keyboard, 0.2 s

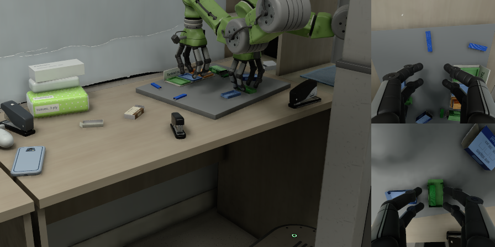R 209 582 1713, 1 100 0, 79 -1 62, 41, tips 18 -29 147, 18 28 147, -18 28 147, -18 -28 146. L 27 533 1699, 0 100 0, -68 0 74, 41, tips 18 29 147, 18 -28 147, -18 -28 147, -18 28 146. Base. Camera 625, 0 39 92, 100 -1 0

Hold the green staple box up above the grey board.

R> z3 L> x1
